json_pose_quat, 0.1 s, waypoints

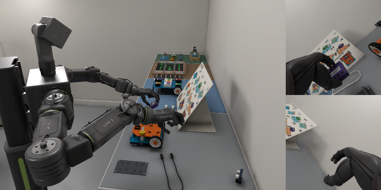R 467 -380 196, 55 -6 -83, 83 -9 56, 44, tips 13 11 104, 20 68 105, 6 68 105, -8 34 56, -17 33 50. L 570 52 96, 50 -26 -83, -74 38 -56, 38, tips 13 -15 104, 20 -65 105, 5 -65 105, -9 -35 47, -18 -35 43. Base. Camera 90 -1062 645, 32 87 -38, 93 -36 -1
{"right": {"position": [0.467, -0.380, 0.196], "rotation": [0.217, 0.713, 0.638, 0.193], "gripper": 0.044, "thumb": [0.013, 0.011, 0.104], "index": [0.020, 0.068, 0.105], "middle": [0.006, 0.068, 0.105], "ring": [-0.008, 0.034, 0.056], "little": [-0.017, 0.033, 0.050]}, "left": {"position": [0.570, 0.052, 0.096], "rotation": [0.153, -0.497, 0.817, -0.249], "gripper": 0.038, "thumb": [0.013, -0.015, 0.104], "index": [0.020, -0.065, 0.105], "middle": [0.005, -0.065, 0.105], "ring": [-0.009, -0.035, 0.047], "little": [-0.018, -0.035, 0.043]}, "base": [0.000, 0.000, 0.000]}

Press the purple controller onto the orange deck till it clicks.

{"right": {"rotation": [0.212, 0.714, 0.639, 0.192], "gripper": 0.045, "thumb": [0.013, 0.012, 0.105], "middle": [0.005, 0.069, 0.105], "ring": [-0.009, 0.034, 0.055]}, "left": {"position": [0.535, -0.032, 0.110], "rotation": [0.146, -0.504, 0.818, -0.236], "gripper": 0.023, "thumb": [0.017, -0.054, 0.088], "index": [0.018, -0.043, 0.099], "middle": [0.005, -0.045, 0.098], "little": [-0.018, -0.034, 0.044]}}
